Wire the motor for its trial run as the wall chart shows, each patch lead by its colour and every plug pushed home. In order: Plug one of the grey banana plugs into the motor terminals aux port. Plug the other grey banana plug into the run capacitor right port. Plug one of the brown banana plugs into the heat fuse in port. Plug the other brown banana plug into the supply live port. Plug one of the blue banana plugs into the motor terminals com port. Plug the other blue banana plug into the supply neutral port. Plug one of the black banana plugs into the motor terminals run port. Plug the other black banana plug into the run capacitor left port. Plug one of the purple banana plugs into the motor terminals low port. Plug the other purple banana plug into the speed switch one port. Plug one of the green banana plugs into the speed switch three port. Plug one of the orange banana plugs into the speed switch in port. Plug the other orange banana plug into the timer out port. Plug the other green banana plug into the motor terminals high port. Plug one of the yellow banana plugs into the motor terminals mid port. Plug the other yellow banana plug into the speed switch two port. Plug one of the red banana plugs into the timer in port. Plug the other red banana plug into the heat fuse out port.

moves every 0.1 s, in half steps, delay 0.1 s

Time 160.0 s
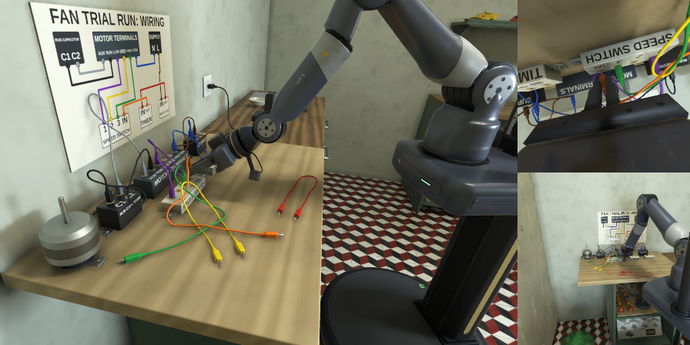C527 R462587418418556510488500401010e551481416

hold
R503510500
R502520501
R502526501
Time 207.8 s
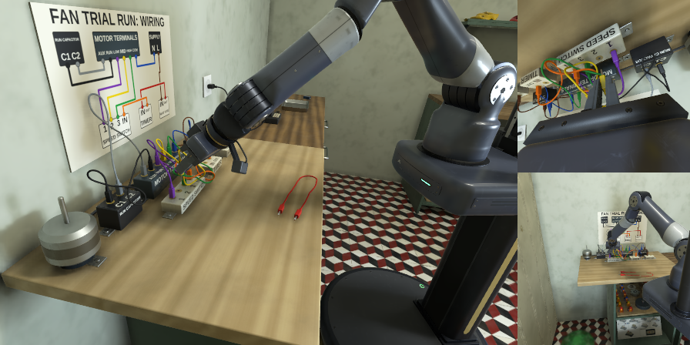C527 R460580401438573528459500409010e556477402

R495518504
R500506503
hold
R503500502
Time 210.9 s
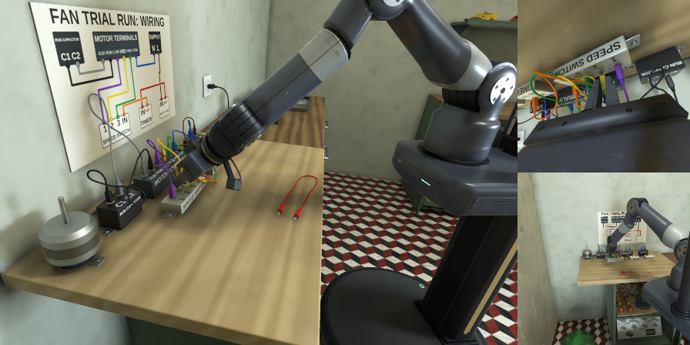C527 R459588402438573530458501409010e552485401

R502526501
R502532501
R502530501
R502524501
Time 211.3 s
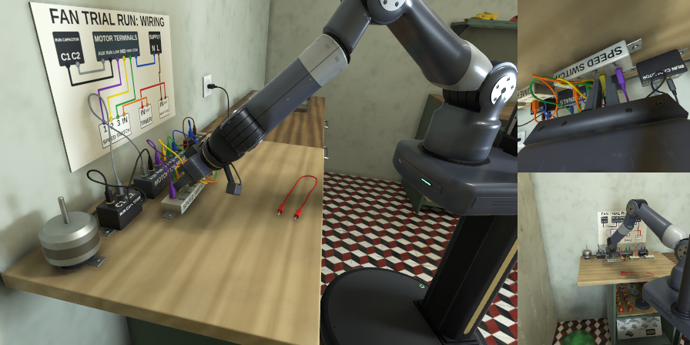C527 R459590402437572531457501410010e551487401

R502516501
R502508501
R502500501
R502494501
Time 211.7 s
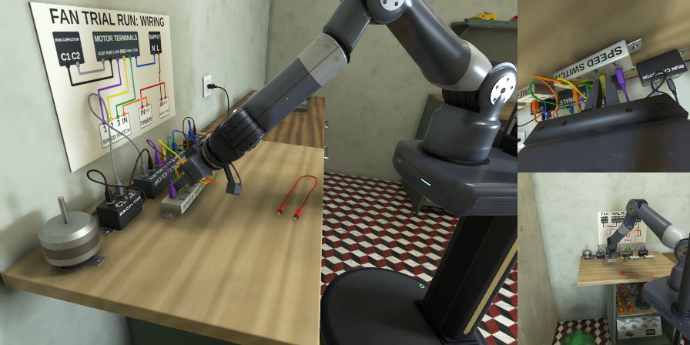C527 R459590402438572530458501409010e551486401

R502492501
hold
hold
R502498501
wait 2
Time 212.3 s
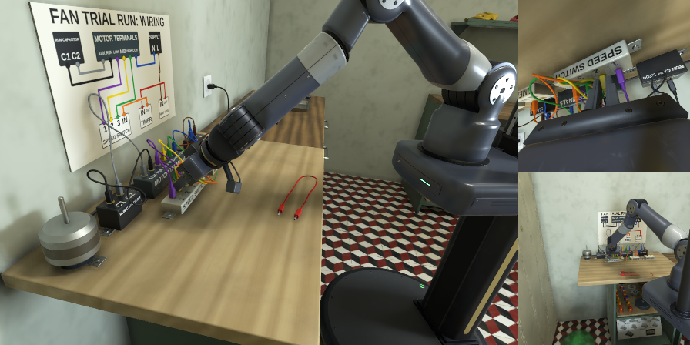C527 R459590402439573530458501409010e551486401

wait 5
R502498501500500500510
R502498501500500500509
hold
hold
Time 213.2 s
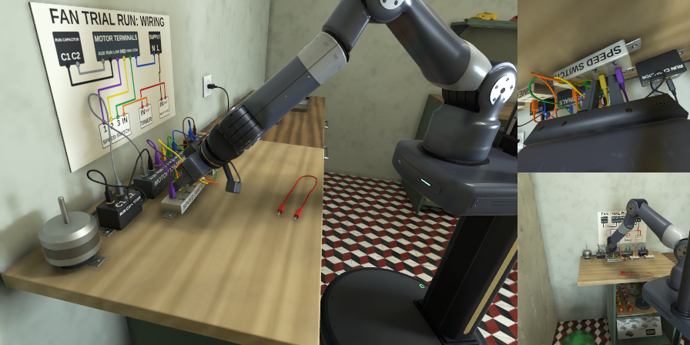C527 R459590402438573530458501409019e551486401

hold
hold
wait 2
R518474496500498500500
R537450487498498499500
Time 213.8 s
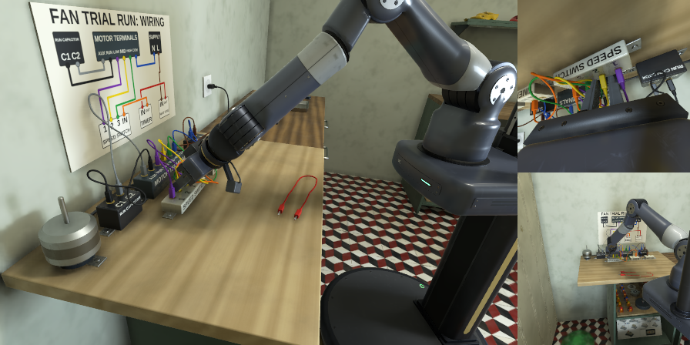C527 R459590402438573530458501409018e551486401

R551430480491502496500
R561430480484510491500
R571442484476520482500
R577462492470526476503
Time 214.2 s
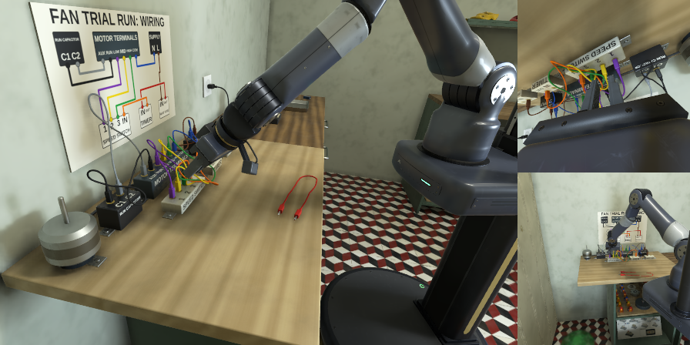C527 R469577398441577526456497410019e560472401

R583482501465528470500
R586500508462528467500
R585508509460528466500
R583512511457530467500
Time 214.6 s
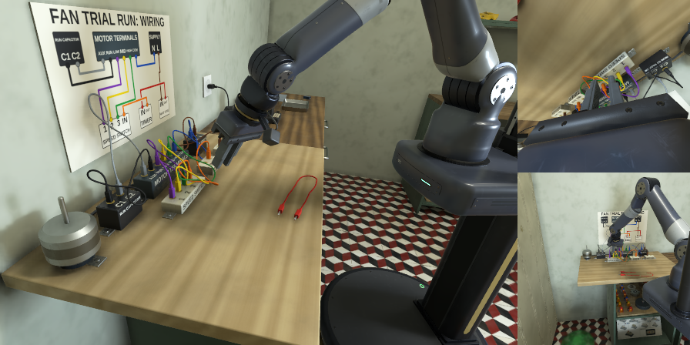C527 R486573397463592515437487423019e568462406

R579512510456530468500
R576512511457530471500
R573512511456532473500
R572510510456532473500
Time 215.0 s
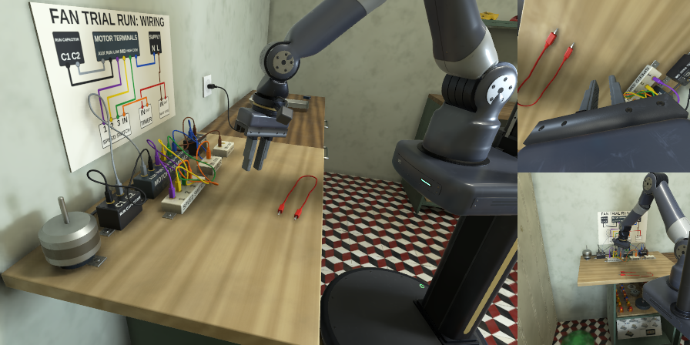C527 R503575399485598490419482445022e570457414

R569510510456534476500
R566510508456536478500
R564510507458538480500
R561512507460538481500
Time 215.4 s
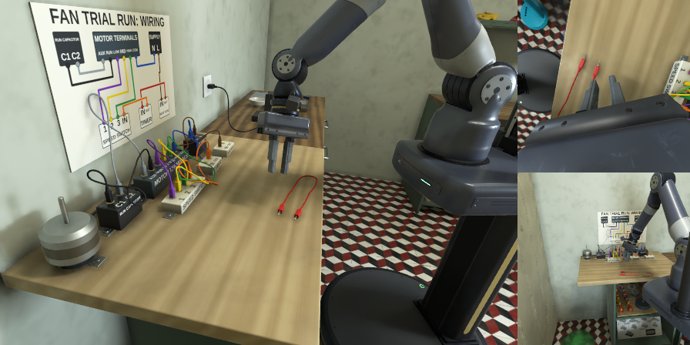C527 R518578400495592460405484474022e571456424

R557520507460542481500
R549526504462542480500
R533528499472532485500
R517526497480522490500
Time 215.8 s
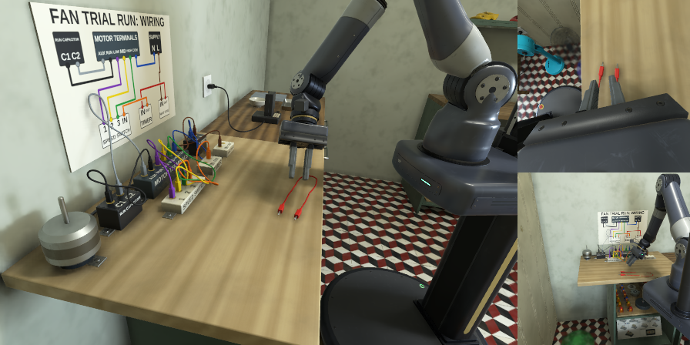C527 R530582401491577437400494507022e568459433

R505518496489514495500
R501508498494508498500
hold
R502500501
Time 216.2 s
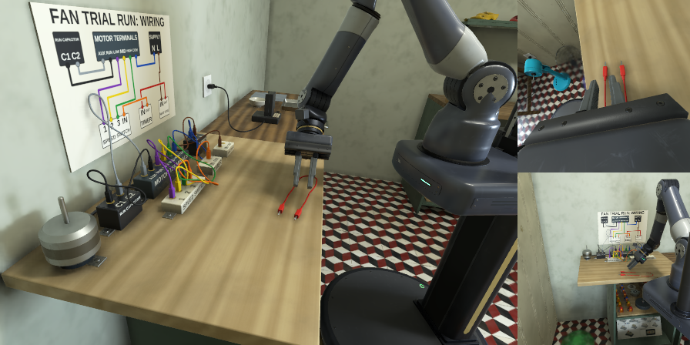C527 R532586400486570430402500520022e564464437

hold
hold
R498508486
R495518469
R492530457500498500500
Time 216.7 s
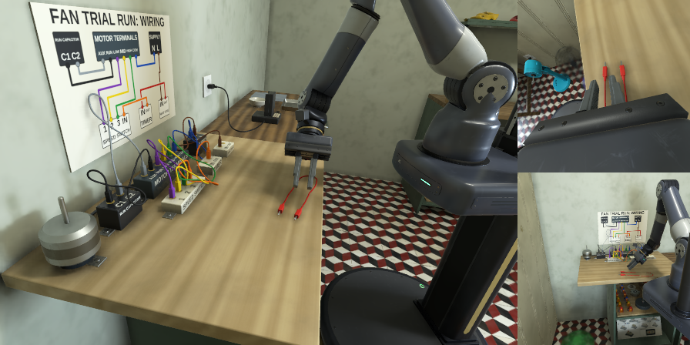C527 R532587399486570430402500520022e563465436

R491538454
R496538468
R498530486
R500516497
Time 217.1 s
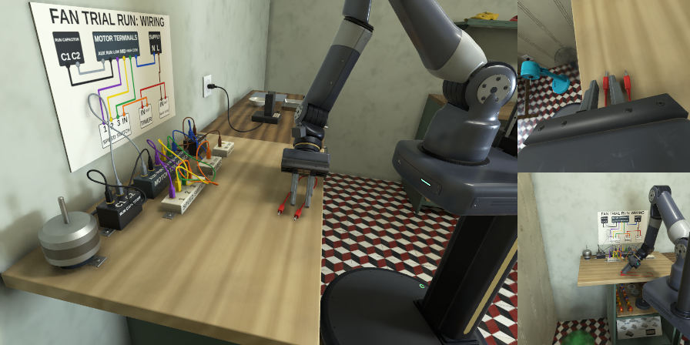C527 R530594391487570430402501519022e557471430

R503508500
hold
hold
R502498501498500499488
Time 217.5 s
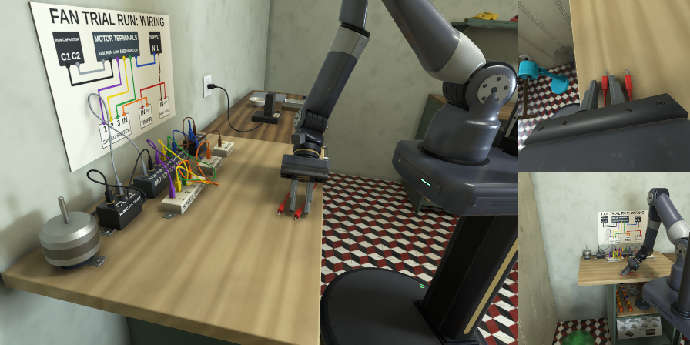C527 R530597390487570430402500519022e555473430

hold
R502498501500500500500
hold
R500500500500500500497
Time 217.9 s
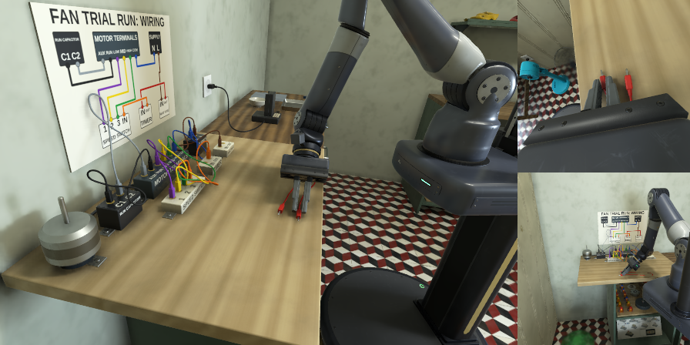C527 R530597390487570430402501519011e555473430

R500504500
R502508501
R502510501
R502510501503500500495
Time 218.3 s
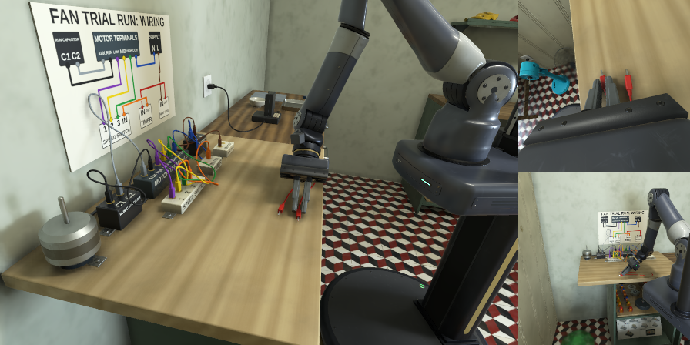C527 R529597390487570429402501519010e555474430

R502510501503500500500
hold
hold
R499486504506494505500
R494462508513486509500
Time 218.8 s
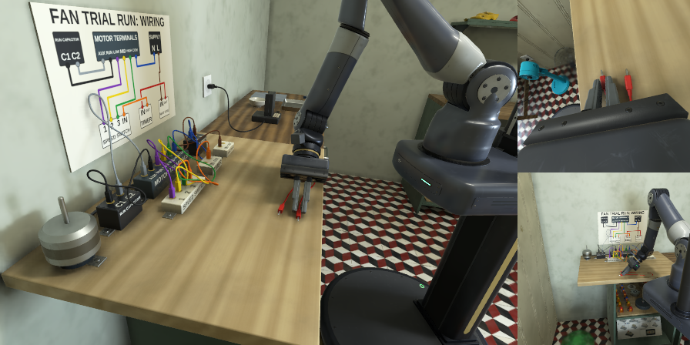C527 R530597390487570430402500518010e555474430

R482446522525474513500
R469446537535466516500
R456456550543462519500
R452468556548464520500
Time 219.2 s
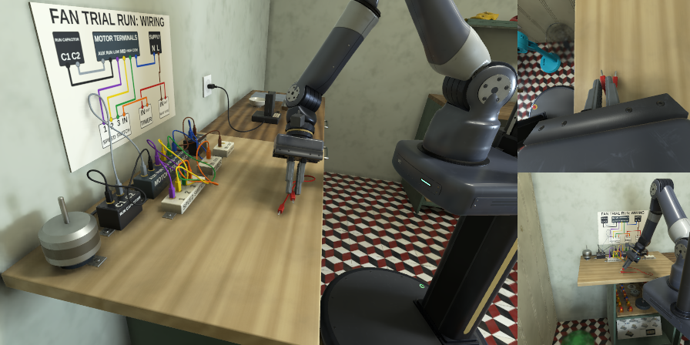C527 R524587396493582444401488496010e564463428

R449476560550468519500
R449476560552472520500
R447476563552472520500
R446476562551472522500
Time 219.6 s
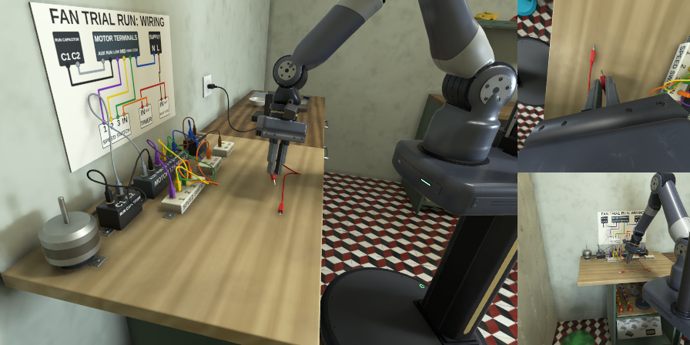C527 R514581409490597476407482467010e570457424

R444476563551474522500
R446476562550476524500
R447476563547478524500
R447476563542478523500
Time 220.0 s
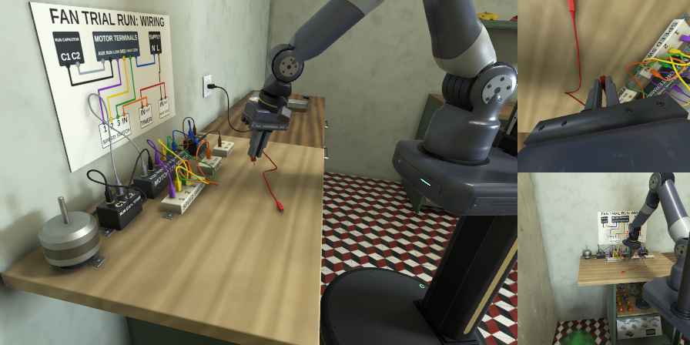C527 R501576423475596509419484444010e571456421

R444478561541476522500
R443484558539476521500
R438494552535476520500
R431506544530474519500
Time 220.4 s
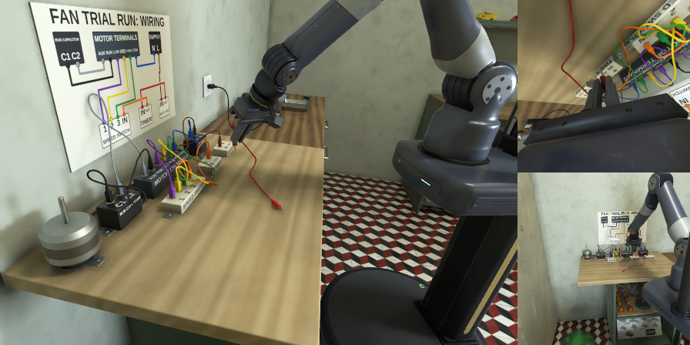C527 R488572436457585530432492427010e570457421

R427524533527472517500
R426538523523474512500
R441548514513484507500
R461548509505494504500
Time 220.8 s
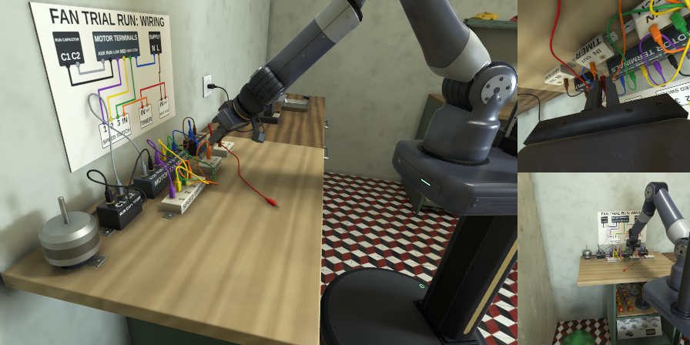C527 R472577442442573536448500415010e560467422

R484534505
R498518503501500498500
R502508501
hold
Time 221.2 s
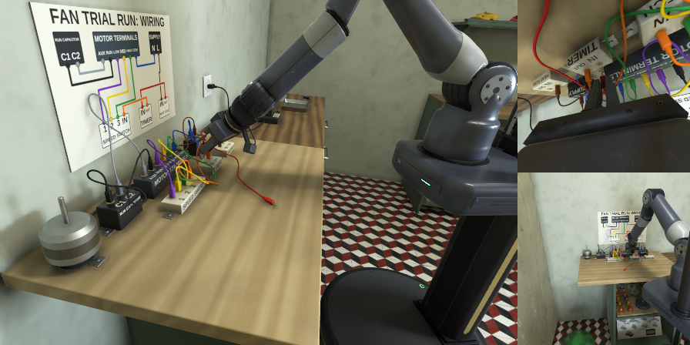C527 R468583443441573536449501414010e555474423

hold
hold
hold
hold
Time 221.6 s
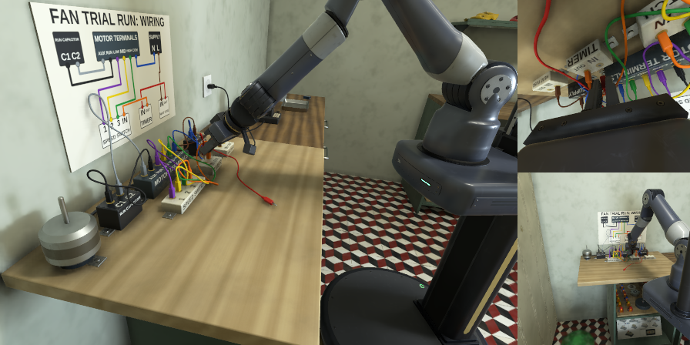C527 R468584443441573536449501414010e554474423

hold
hold
R505506504
R507512507
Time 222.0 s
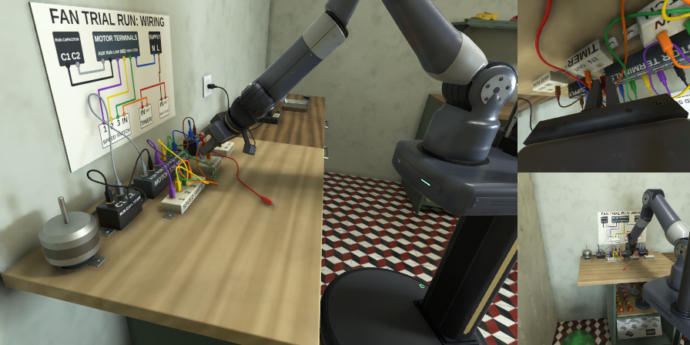C527 R468584443441573536449501414010e554474423

R505512506
R503510502
R502512501
R502516501
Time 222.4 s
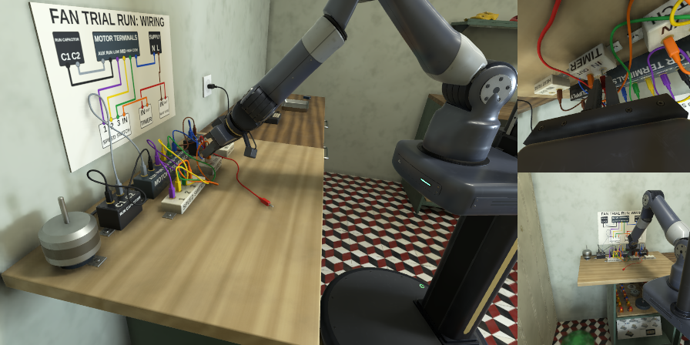C527 R469586444441572536449501414010e554476423

R502518501498500499500
hold
hold
R502508501
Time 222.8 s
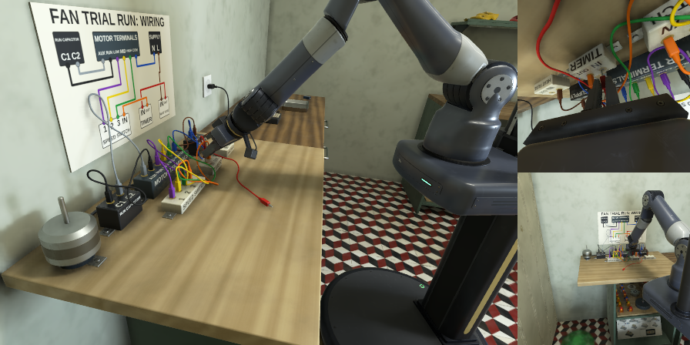C527 R469586444440572536449501414010e553476423

R502500501
R504498501
R506498499
R506500499
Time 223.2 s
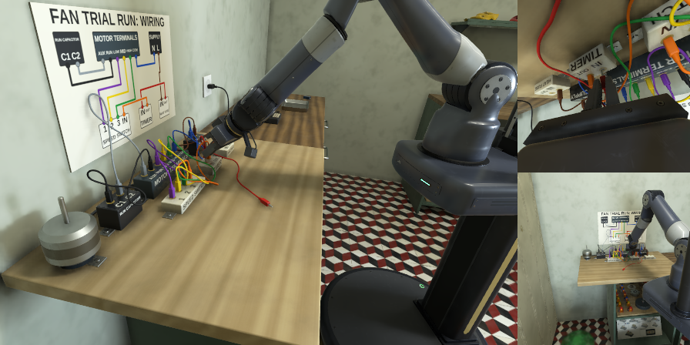C527 R469586444441573536449501414010e554476423

R503504500
R503510500
R503516500
hold
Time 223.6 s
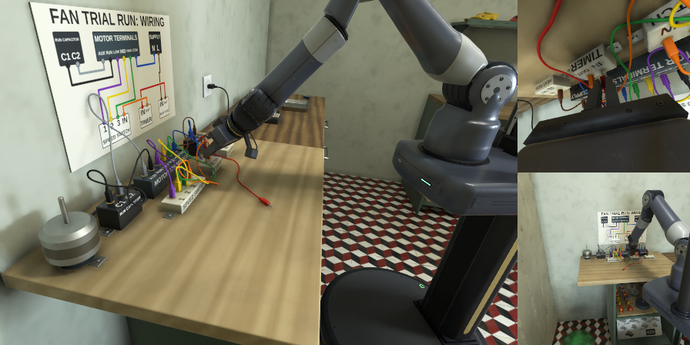C527 R469586444441572536449501414010e554476423

hold
R503508500
R503500500
R506498499
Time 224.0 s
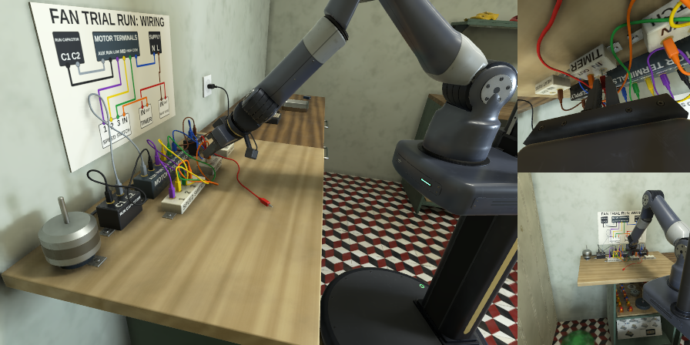C527 R469586444441572536449501414010e554476423

hold
R504500501
R503504500
R503510500
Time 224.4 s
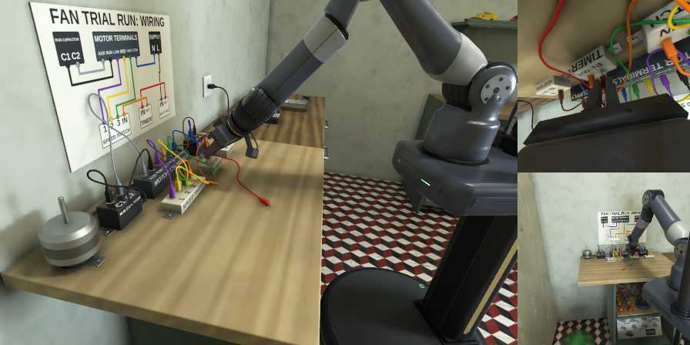C527 R470586443441573536449501414010e554475423

R503516500
hold
hold
R502508501
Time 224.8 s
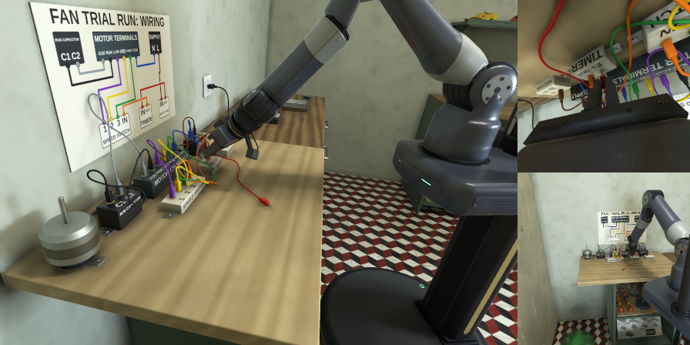C527 R470586443440572536449501414010e554476423

R502500501
R500498503
R498498503
R498500503
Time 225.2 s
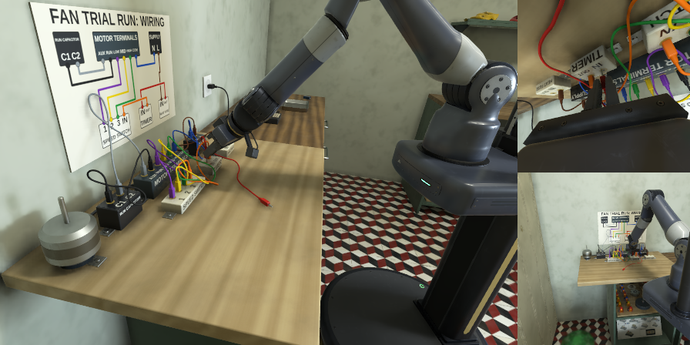C527 R470586444441573536449501414010e554475423

R499504502
R502510501
R502516501
hold
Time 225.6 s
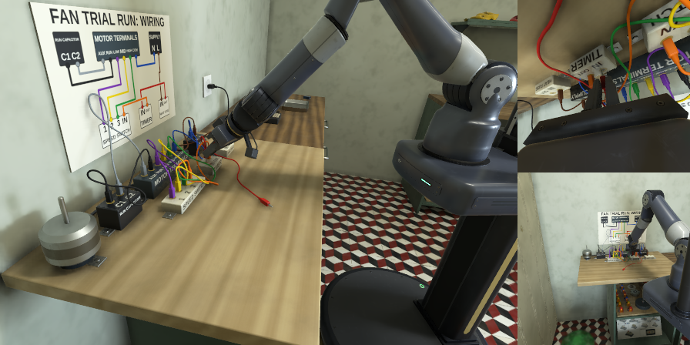C527 R470586444441572536449501414010e554476423

hold
R500508503
R500500503
R498498503
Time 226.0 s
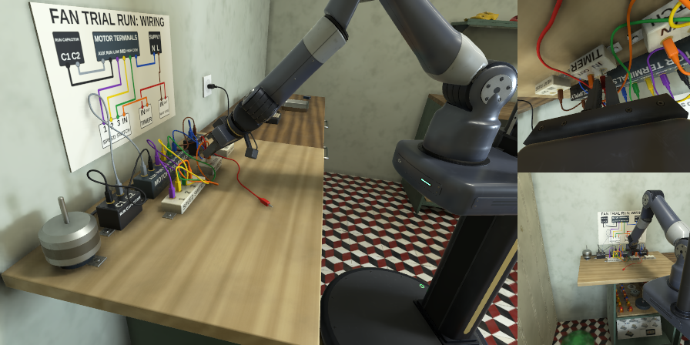C527 R469586444441572536449501414010e554476423

R494498505
R495500504
R499504502
R503510500
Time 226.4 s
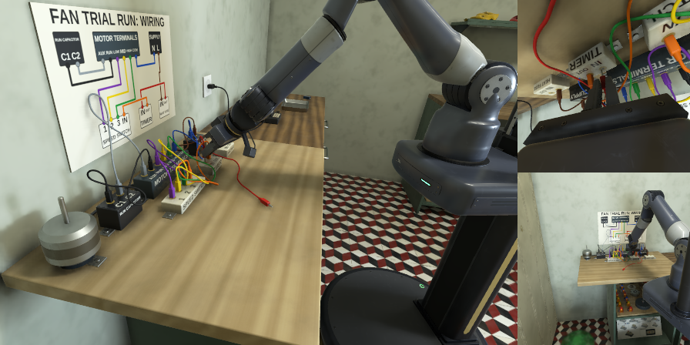C527 R468586444441573536449501414010e553476424

R503516500
hold
hold
R502508501
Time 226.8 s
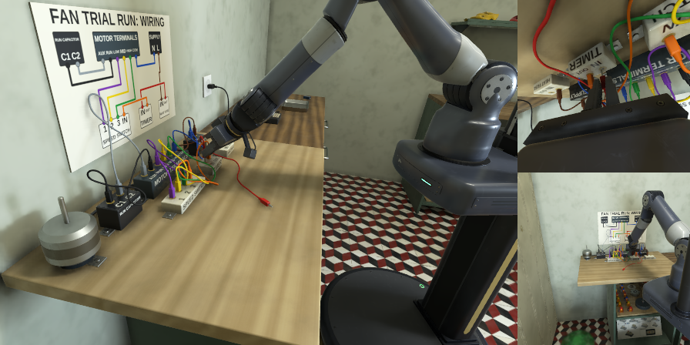C527 R468586444440572536448501414010e553476423

R503500502
R507498500
R511498498
R508500499
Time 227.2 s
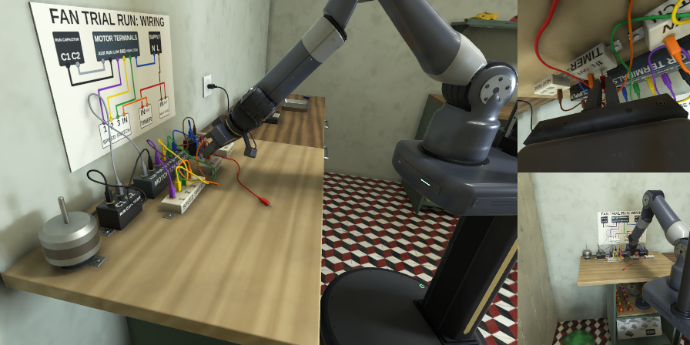C527 R469586444441573536449501414010e554476424

R506504499
R504510501
R504516501
hold
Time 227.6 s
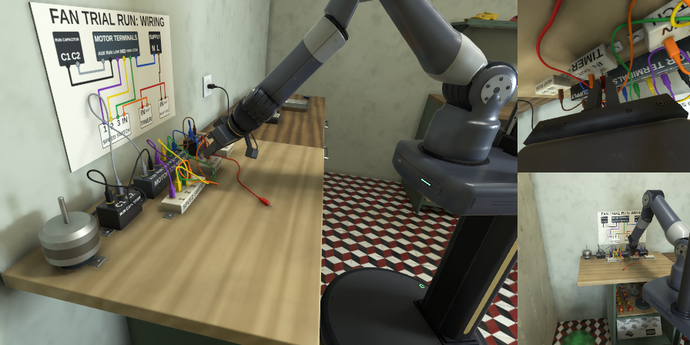C527 R470586444441572536449501414010e554476423

hold
R502508501
R503500500
R501498498
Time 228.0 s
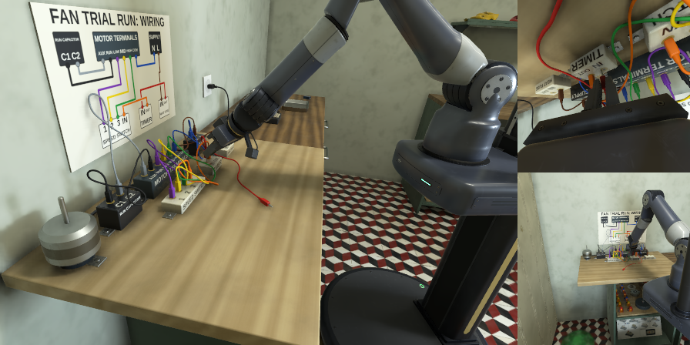C527 R470586444441572536449501414010e554476423

R501498496
R500500497
R500506500
R502510501
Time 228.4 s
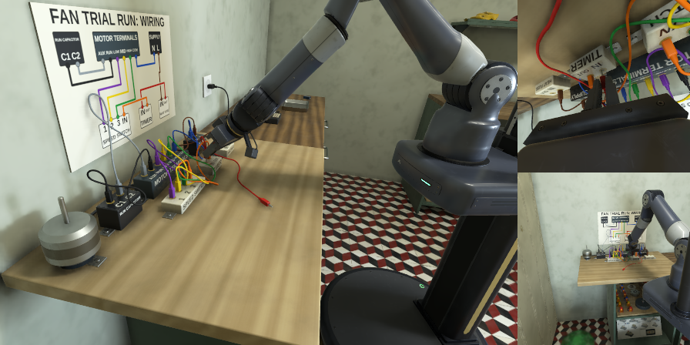C527 R470586443441573536449501414010e554475423

R502516501
hold
hold
R500506500
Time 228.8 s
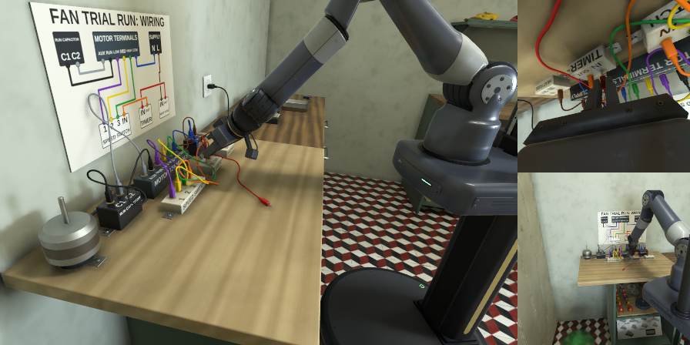C527 R470586443441572536449501414010e554476423

R502496501
R502486501
R502478501
R502484501
